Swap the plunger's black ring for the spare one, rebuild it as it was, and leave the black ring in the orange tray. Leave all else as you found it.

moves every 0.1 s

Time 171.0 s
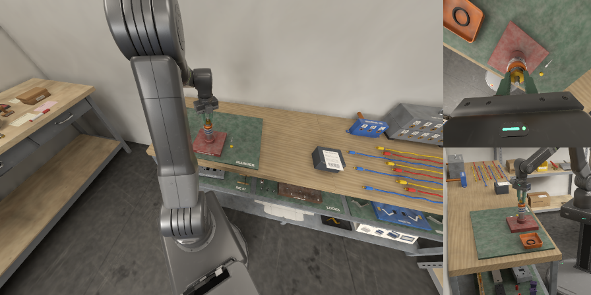C551 R479627403500600500589500545026e468512330

R500499498500500500500
R500499498
R500499499500496500500
R500499499500478500500
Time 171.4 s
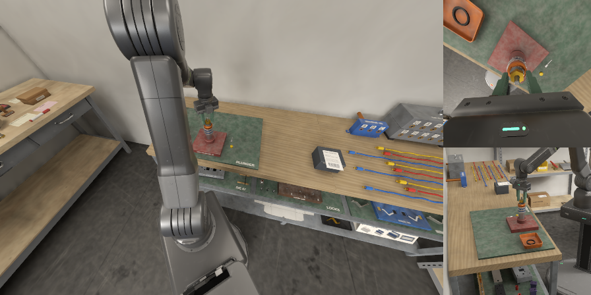C551 R479627403500600500589500546037e468512330

R500499499500458500500
R500499499500449500500
R500499499500447500500
R499500499500447500500
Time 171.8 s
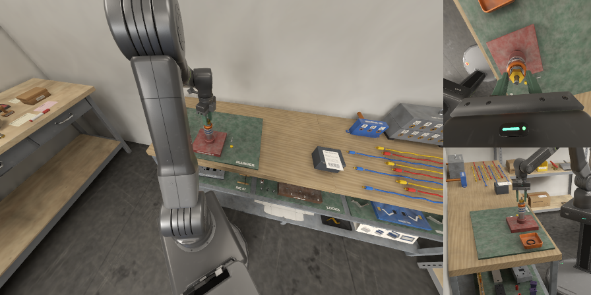C551 R479627403500600500536500593037e468512330

R499500499500447500500
R500499498500447500500
R500499498500447500500
R500499499500447500500
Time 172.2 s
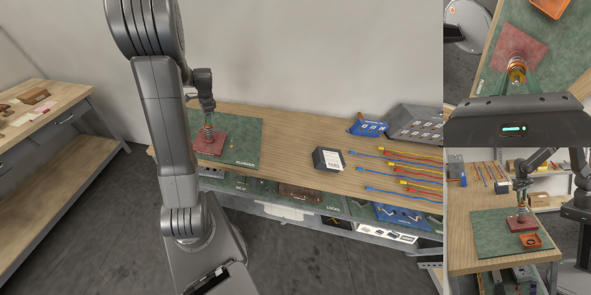C551 R479627403500600500458500591037e468512330

R500499499500447500500
R500499499500447500500
R500499499500448500500
R500499499500448500500
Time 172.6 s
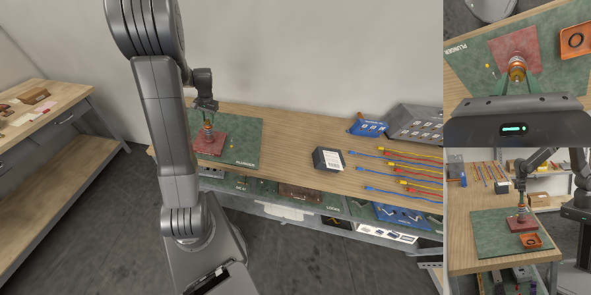C551 R479627403500600500405500532037e468512330

R499500499500447500500
R499500499500447500500
R500499499500447500500
R500499499500447500500
